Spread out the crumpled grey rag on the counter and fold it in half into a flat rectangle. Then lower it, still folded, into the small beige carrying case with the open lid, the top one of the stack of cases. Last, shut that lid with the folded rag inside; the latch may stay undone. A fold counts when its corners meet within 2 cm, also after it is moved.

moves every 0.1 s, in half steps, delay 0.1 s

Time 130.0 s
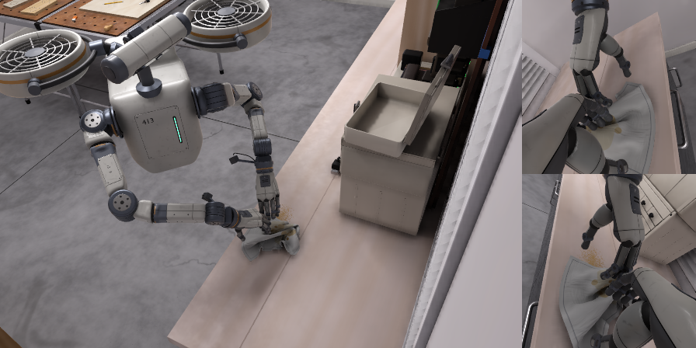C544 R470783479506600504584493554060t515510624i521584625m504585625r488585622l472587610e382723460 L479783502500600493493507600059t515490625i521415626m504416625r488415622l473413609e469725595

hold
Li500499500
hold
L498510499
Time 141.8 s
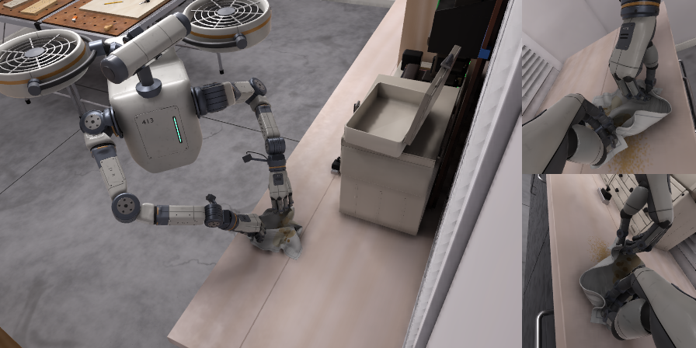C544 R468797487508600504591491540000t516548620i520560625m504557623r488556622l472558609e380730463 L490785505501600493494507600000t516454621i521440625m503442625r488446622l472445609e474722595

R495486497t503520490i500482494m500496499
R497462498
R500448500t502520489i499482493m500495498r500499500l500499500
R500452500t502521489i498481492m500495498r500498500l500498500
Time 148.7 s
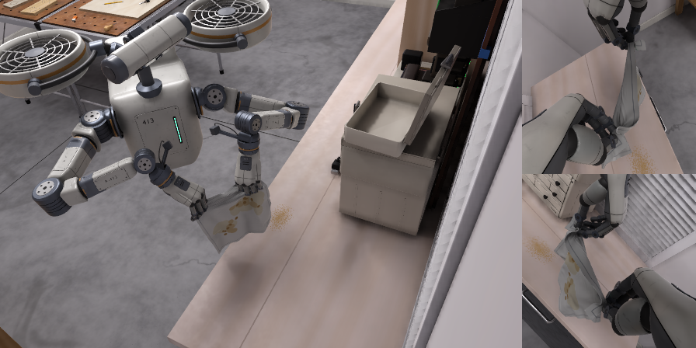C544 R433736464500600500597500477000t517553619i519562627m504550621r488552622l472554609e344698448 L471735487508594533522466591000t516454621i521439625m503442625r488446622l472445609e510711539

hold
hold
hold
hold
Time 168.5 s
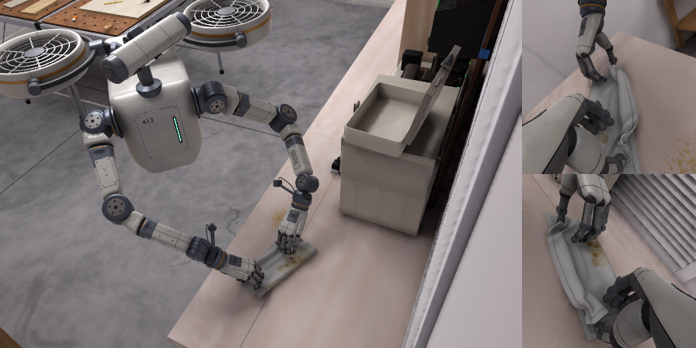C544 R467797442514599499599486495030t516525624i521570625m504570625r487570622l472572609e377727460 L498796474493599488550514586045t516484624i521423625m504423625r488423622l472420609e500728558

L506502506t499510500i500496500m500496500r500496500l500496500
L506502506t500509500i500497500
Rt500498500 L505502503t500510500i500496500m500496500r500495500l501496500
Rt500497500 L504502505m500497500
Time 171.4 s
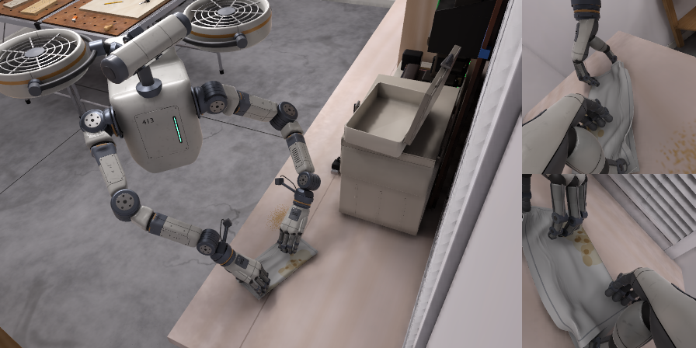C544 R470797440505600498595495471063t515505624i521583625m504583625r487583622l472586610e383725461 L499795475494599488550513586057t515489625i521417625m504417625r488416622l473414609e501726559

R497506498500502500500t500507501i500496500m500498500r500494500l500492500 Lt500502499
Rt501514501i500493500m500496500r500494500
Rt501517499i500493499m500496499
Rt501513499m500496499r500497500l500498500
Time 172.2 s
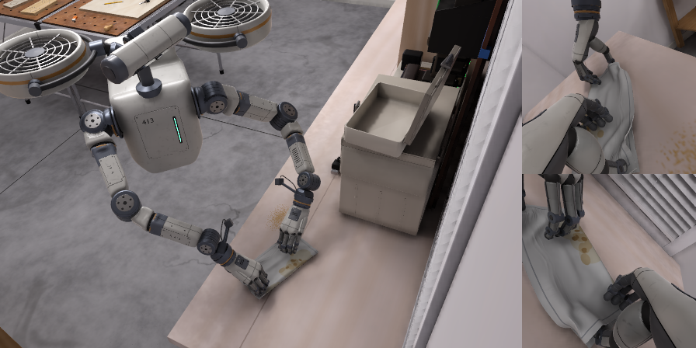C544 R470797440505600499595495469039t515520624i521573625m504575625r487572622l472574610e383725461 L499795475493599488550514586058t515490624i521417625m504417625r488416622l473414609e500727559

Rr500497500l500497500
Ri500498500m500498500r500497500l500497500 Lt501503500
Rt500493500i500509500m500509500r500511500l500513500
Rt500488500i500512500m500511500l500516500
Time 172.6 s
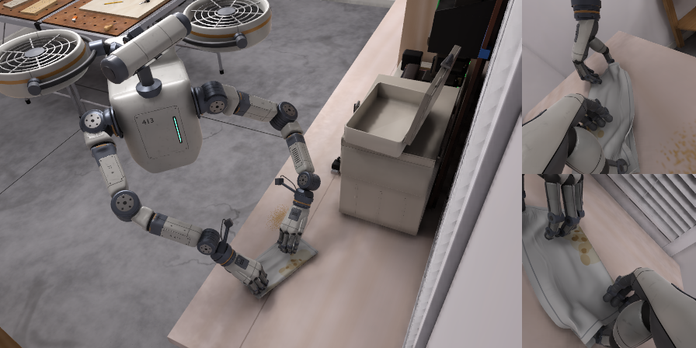C544 R470797440505600499595495469039t515519624i521573625m504574625r487569622l472572610e383725461 L499795475493599488550514586058t515490625i521417625m504417625r488416622l473414609e500726559

Rt500487500m500510500r500512500
Rt500489500r500508500l500505499
Rt500492499
hold
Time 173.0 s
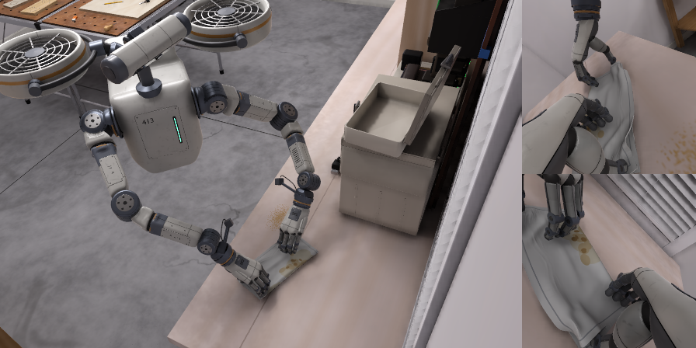C544 R470797440505600499595495469060t515508624i521583625m504583625r487583622l472585609e383725461 L499795475493599488550514586058t515490625i521417625m504417625r488416622l473414609e501726559

Rt500496500
hold
R497502501t500498501 L500500500
R497492501t500499500 L500490500
R497480498t500501500 L500480500
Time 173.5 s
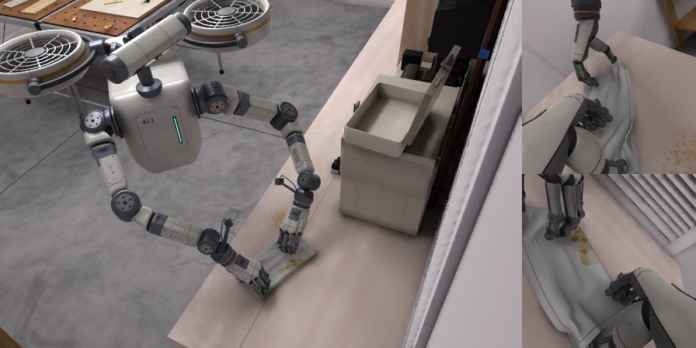C544 R470797440505600499595495469062t515506624i521583625m504583625r487584622l472586609e383725461 L499795475493599488550514586059t515490625i521417625m504417625r488416622l473414609e501726559

R497466498t500503500 L499470497500502500500t499500500
R492460497t500504500 L501470494500508500500i500499500m500499500r500499500l500499500
R485458493 L503474488504516498500
R480460490 L504480482506524494500i500498500m500498500r500498500l500498500
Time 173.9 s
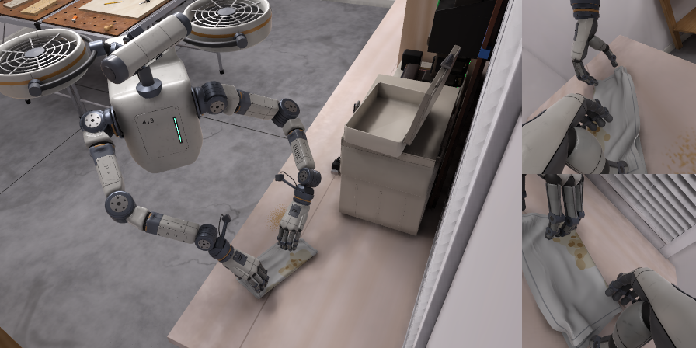C544 R469791439505600498595495469060t515508624i521583625m504583625r487584622l472586609e379723458 L499790475493599489552513584060t515492625i521416625m504416625r488415622l473414609e502723560

R477460488 L504482479508528495500
R478464491 L503484481507526497500t500501500i500498500m500498500
R484472492 L501488484505522496500
R487480494 L502492489502516497500
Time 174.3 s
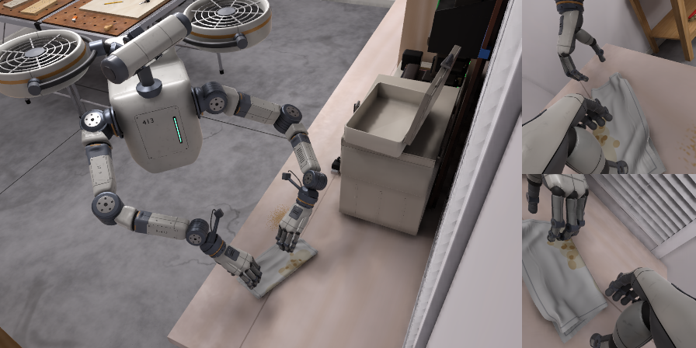C544 R464781437505600498595494469059t515510624i521583625m504583625r487584622l472586609e372718453 L500785471495600495569507572063t515492625i521414625m504414625r488414622l473411609e504725549

Ll500499500
R500496500
R500500500
hold
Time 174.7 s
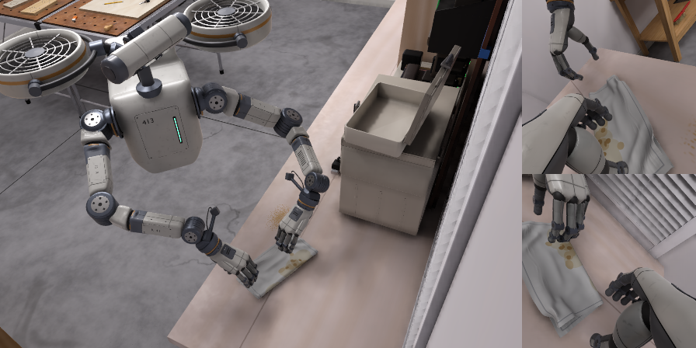C544 R462779436505600498595495469059t515510624i521583625m504583625r487584622l472586609e371718453 L500785470496600496573506568064t515492625i521414625m504414625r488414622l473411609e504725548

R501506503t500503500i500498500r500497500l500497500 L500504500
R506518509500502500500t500510500i500495500m500498500 L500510500
R511534516501504498500t500506500i500494500m500495500r500495500l500495500 L498518499
R516546524499506497500t500504500i500495500r500495500l500495500 L499526497
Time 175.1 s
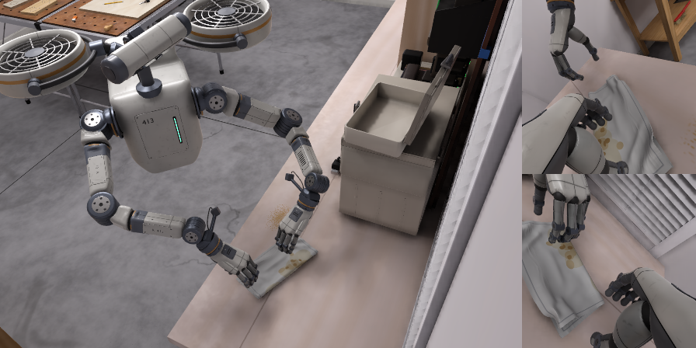C544 R463782438505600498595495468051t515515624i521580625m504582625r487581622l472583609e372720454 L500786470496600496573506568064t515493625i521414625m504414625r488414622l473412609e503726547

R515548521498506499500t500503500i500495500m500495500r500495500l500495500 L501528498
R511544516m500495500r500496500 L500528500501500498500
R505538508498502499500t500504500i500498500m500499500 L500524500
R502532504t500501500m500498500e508510510 L499520497500500500500
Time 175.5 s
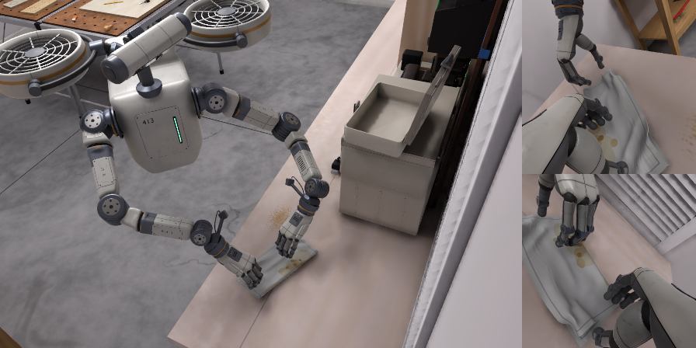C544 R466792442506600498594494465041t515519624i521574625m504576625r487576622l472577609e375726459 L500792470496600496573505568064t515493625i521414625m504414625r488414622l473412609e502729545

R500528500t500506499i500497500m500498500r500496500l500495500 L501518498
R501522498t499499500i500500501m500498500r500500499l501500500 L500516500
R500518500r500501500l500501500 L500512500
Rr500502500
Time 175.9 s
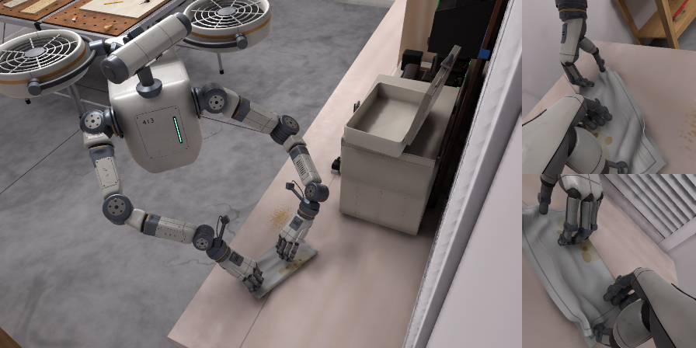C544 R466797442506600497593493465037t515522624i521573626m504574625r487574621l473576609e377727460 L500796469496600496573505568064t515493625i521414625m504414625r488414622l473412609e500731544

Rt500496501i500502500m500502500r500502500l500502500
R499506497502506501500t501495501r500502500l500502500
R500506496502510501500t501492501i500503500m500503500r500503500l500503500
R500506496500510500500t501492500
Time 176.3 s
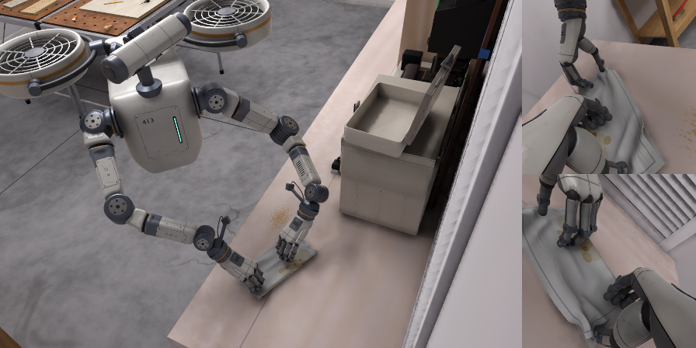C544 R467797442506600498593493463040t515520624i521575626m504576625r487576622l472578609e378727460 L500796469496600496573505568064t515493625i521414625m504414625r488414622l473412609e500731544

R499508497500508500500t501490500i500504499m500503500r500504500l500504500
R499508497499508502500t501491500r500503500
R500506496501508503500t501490500i500504500m500504500r500504500l500503500
R500506496502508501500t501491500
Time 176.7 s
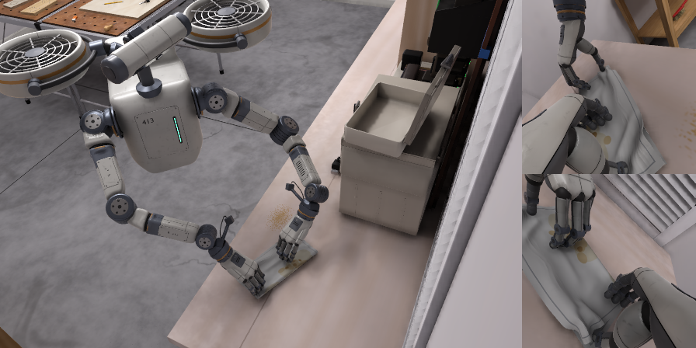C544 R467797441506600497590494457049t515515624i521579625m504579625r487580622l472582609e379728461 L500796469496600496573505569064t515493625i521414625m504414625r488414622l473412609e500731544

R500506496500508500500t501491500i500503500m500504500r500503500l500503500 Lt501500499
R499506497500506500500t500493500m500502500
R499506497500506500500t500492500i500503500m500503500r500503500l501502500
R500506496500506500500l500502500
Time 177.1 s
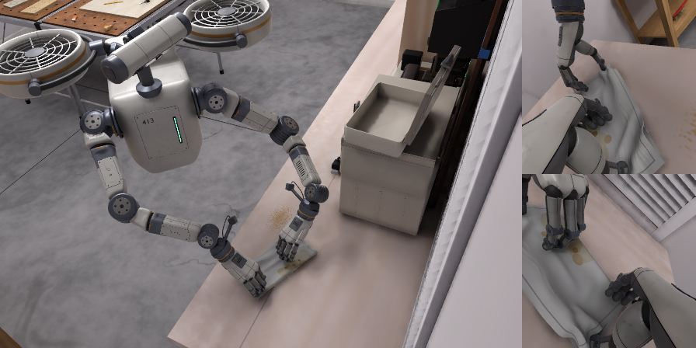C544 R468797440505600498588495453060t515507624i521583625m504583625r487583622l472585609e380728462 L500796469496600496573505569063t515492624i521414625m504414625r488414622l473412609e500731544

R500506496500506500500t500494500i500503500m500504500r500504500l501501500 Lt499500501
R498506496500508500500
R498506496t500497500l500501500
Rt500499500i500501500l500501500
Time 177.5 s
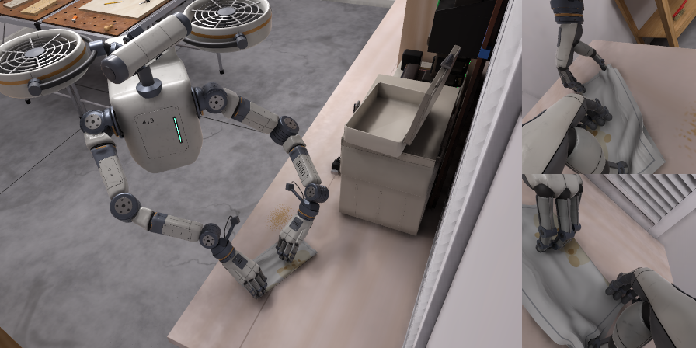C544 R468797439505600498586495449069t515502624i521586625m504587625r487587622l473587609e381729463 L500796469496600496573505569063t515492624i521414625m504414625r488414622l473412609e500731544

Ri500499500r500499500
R498506499t500506501i500497500m500499500r500493500l500495500 Lt500501500
Rt500512501i500495500m500497500
Rt501515500i500494500
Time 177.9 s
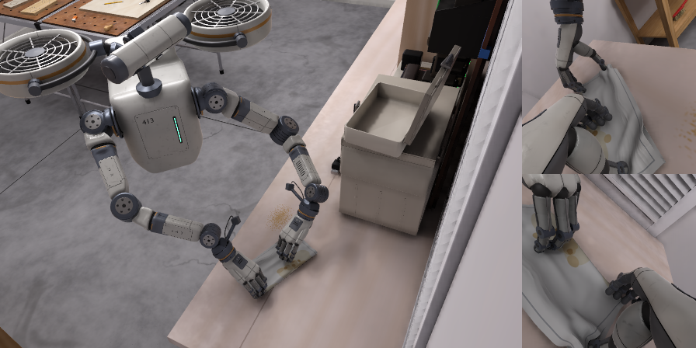C544 R469797439504600498585495448066t515503624i521583625m504586625r487582622l473584609e381729463 L500796469496600496573505569064t515492625i521414625m504414625r488414622l473412609e500731544

Rt501513500m500497500
Ri500497500m500497500r500497500l500497500
Ri500497500m500496500r500495500l500495500
Rt500503500m500496500r500495500l500495500
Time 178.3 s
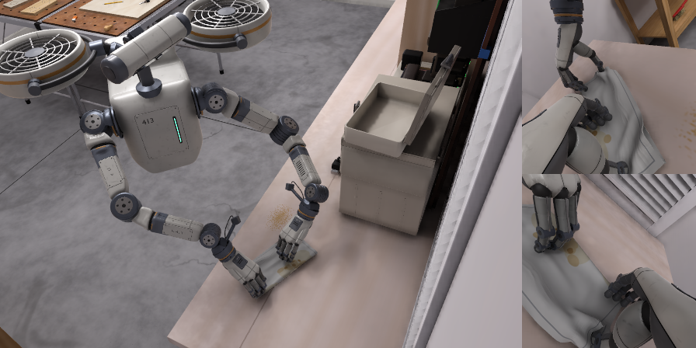C544 R468797439504600498585495448053t515513624i521579625m504583625r487579622l473581609e381729463 L500796469496600496573505569064t515493625i521414625m504414625r488414622l473412609e500731544

Rr500496500l500496500
Ri500499500m500498500r500497500l500497500
R498502499t500502500r500497500l500497500
R497490498m500499500
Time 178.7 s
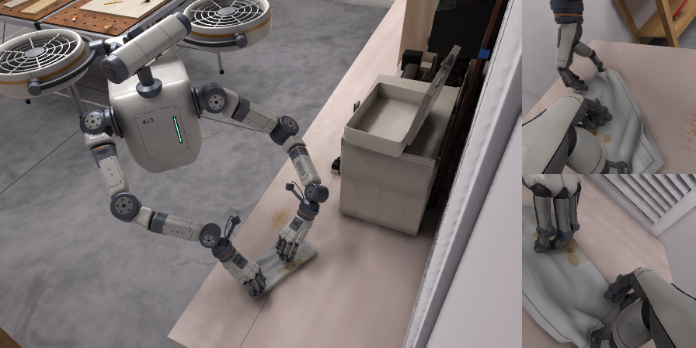C544 R468797439504600498585495448050t515513624i521577625m504579625r487574622l473576609e381729463 L500796469496600496573505569064t515493625i521414625m504414625r488414622l473412609e500731544

R493476496i500499500m500499500r500498500
R486460496498498499500t500499500i500504500m500502500r500506500l500506500
R472452499498494499500t500492500i500510500m500508500r500513500l500515500 L500502500
R449454499499488497500m500508500r500513500e430478465 L500504500
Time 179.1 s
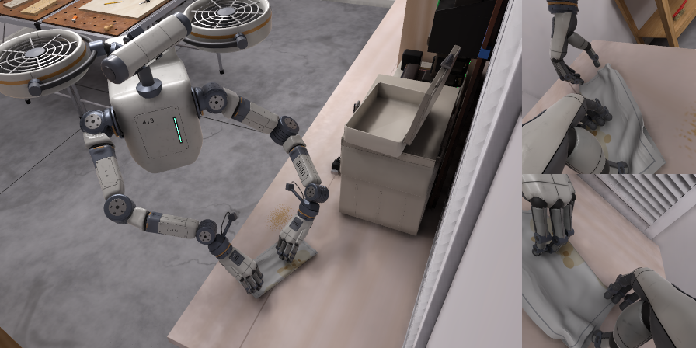C544 R465790439505600497586494450054t515512624i521581625m504581625r487579622l472582610e375726459 L500796469496600496573505569064t515493625i521414625m504414625r488414622l473412609e500731544

R430456499499482494500r500509500e411474465 Lt500500499
R423460502499478494500t500498500e407472472 L499506502
R422458501499478494500e407466479
R422458501499478494500 L500506500
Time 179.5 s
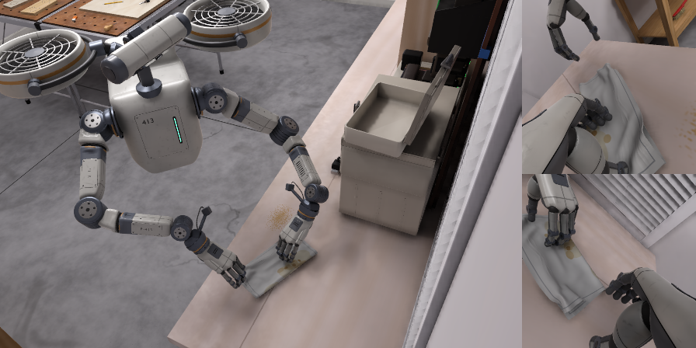C544 R449780439510599496592489463065t515507624i521586625m504586625r487587622l472590609e355720453 L500796469497600496573505569064t515493624i521414625m504414625r488414622l473412609e500731544

R429462500500480496500 L500508500
R441468501499484497500 Lt500500501
R458476500499488497500
R479490499 Lt499499501
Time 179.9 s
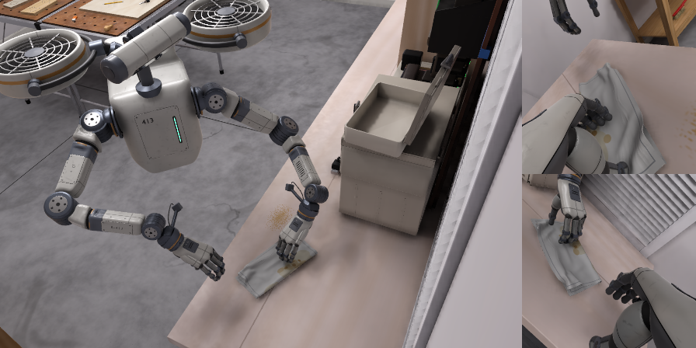C544 R436772439514599496596485475065t515507624i521586625m504587625r487588622l472590609e340713452 L500796469497600497573505569064t515493624i521414625m504414625r488414622l473412609e500731544

hold
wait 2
R500500500 Lt499499500
Lt499496500i500504500m500503500r500503500l500501500
L501510503t500494500i500503500m500502500r500506500l500506500
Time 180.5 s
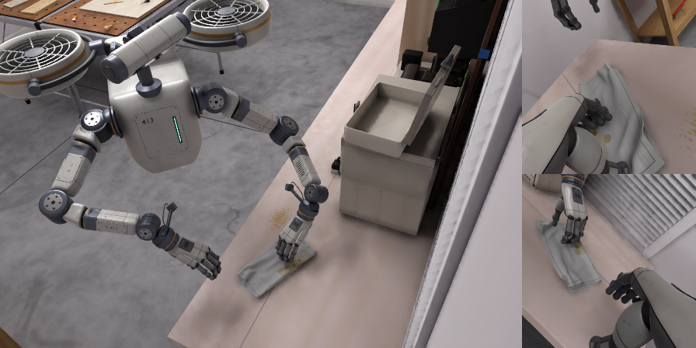C544 R435772439514599496596485476065t515507624i521586625m504587625r487588622l472590609e339713452 L500796469497600497573504569064t515493625i521414625m504414625r488414622l473412609e500731544

L499512502t500498500m500502500r500502500l500502500
L499514502t500495500i500504500m500505500r500504500
Li500505500r500505500l499501499
L499516502i500505500m500505500
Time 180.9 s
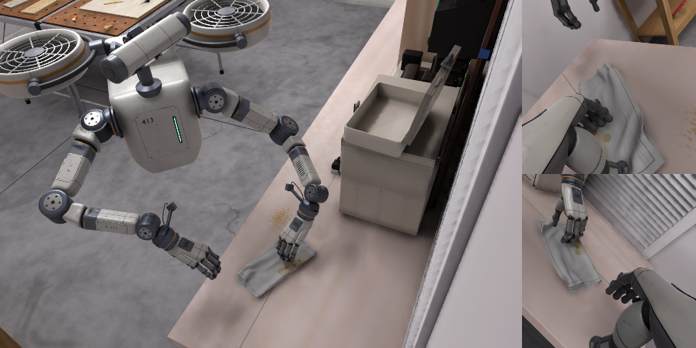C544 R435772439514599496596485476065t515507624i521586625m504587625r487588622l472590609e339713452 L501797469497600497572504569060t516492624i521417625m504417625r488418622l473415610e500731544

L497516501t499491500i500505500m500505500r500505500l500506499
L497518501t499487500i500505500m500505500r500505500
Lt499499500i500505500m500505500r500505500l500505500
Li500505500m500505500r500505500l500506500
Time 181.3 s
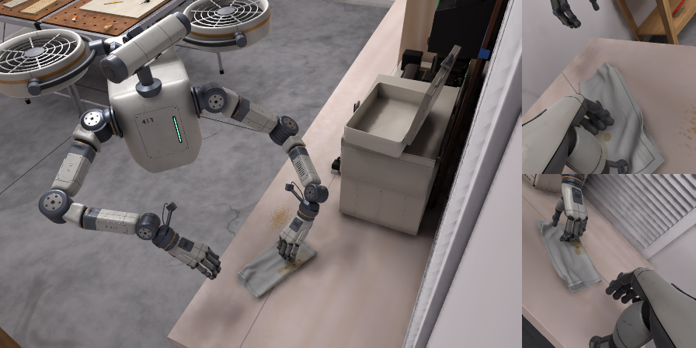C544 R435772439514599496596485476065t515507624i521586625m504587625r487588622l472590609e339713452 L501797469498600497572503569051t516490624i521424625m504424625r488425622l473421609e500731544

L494520501i500505500m500505500r500505500l500506500
Lt499495500i500501500m500501500r500505500l500506500
Lt500479499i500507499m500503499l500505500
Lt501466494i500514496m500506497r500503500
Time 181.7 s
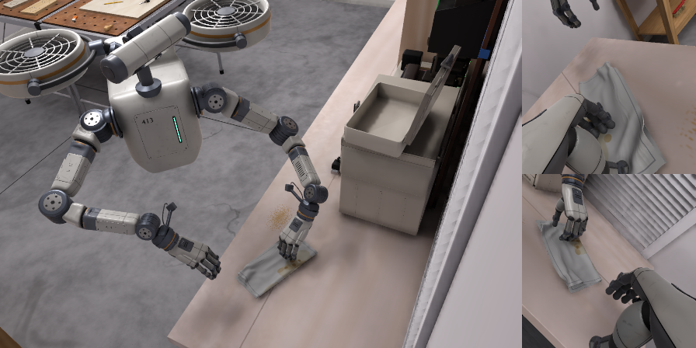C544 R435772439514599496596485476065t515507624i521586625m504587625r487588622l472590609e339713452 L501797469498600497572503569047t516492624i521429625m504429625r488432622l472429609e500731544

Lt502459491i499517495m500509497l500502500
Lt503467490i499515495m500510498r500505500l500505500
Lt502483494i500511497m500509499r500507500l500507500
Li500510498m500507500r500507500l500507500
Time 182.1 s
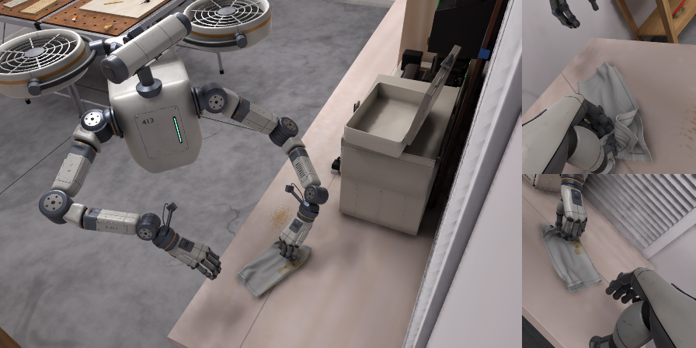C544 R435772439514599497596486476065t515507624i521586625m504587625r487588622l472590609e339713452 L500798469497600496573505569001t517458618i520444621m504439622r488436622l472434609e500731544

Lt502486495i500512497m501507500r500506500l500507500
L500512504t502484493i499514496m501507499r500506500l500506500
Lt502483493i499514496m500506499r500505500l500505500
Lt502481492i499516495m500507499r500505500l500505500
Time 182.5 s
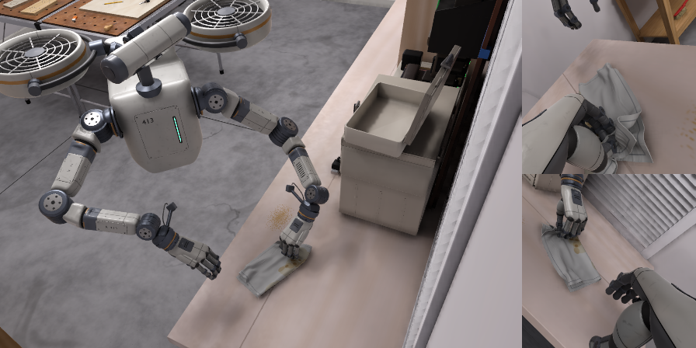C544 R435772439514599496596485476065t515507624i521586625m504587625r487588622l472590609e339713452 L500797469496600495572506569000t516458620i521445623m505446623r488445622l472443609e500731543

Lt502480491i499516494m500507498r500504500
Lt502478490i498518493m500507498r500504500l501504500
Lt502477489m500507497r500504500l501504500
Li497518493m501507497
